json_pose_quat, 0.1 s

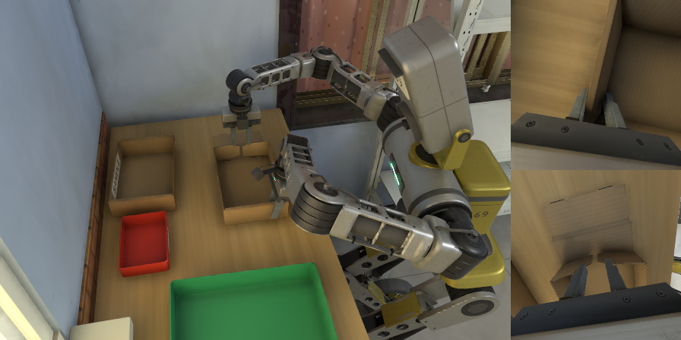R 479 -318 67, 1 0 -100, -99 -15 -1, 33. L 393 -65 28, 24 12 -96, 15 -98 -8, 29. Base. Camera 453 740 940, -1 -73 -69, -100 2 -1
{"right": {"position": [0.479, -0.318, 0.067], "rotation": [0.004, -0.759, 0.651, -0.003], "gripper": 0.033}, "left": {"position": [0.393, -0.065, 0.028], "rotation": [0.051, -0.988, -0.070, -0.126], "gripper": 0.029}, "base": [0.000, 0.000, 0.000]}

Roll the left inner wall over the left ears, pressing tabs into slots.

{"right": {"position": [0.479, -0.318, 0.060], "rotation": [0.003, -0.759, 0.651, -0.003]}, "left": {"position": [0.393, -0.062, 0.023], "rotation": [0.036, -0.989, -0.072, -0.127], "gripper": 0.007}}
